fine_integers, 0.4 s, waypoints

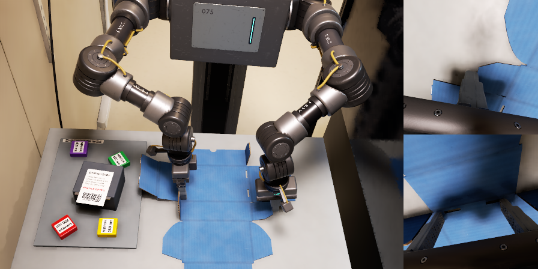R 508 -94 15, 0 10 -99, -100 -6 0, 95. L 575 181 22, -1 15 -99, 7 -99 -15, 0. Base. Camera 1313 -53 1191, -65 0 -76, -6 100 5
50801,-9418,1545,-22355,21011,1084,9539,57471,18125,2153,-29852,-1096,112,0,0,0,0

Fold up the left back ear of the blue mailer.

50788,-9348,829,-22393,21002,1204,9560,57687,15881,5373,-30047,-1173,142,27,-85,0,-11
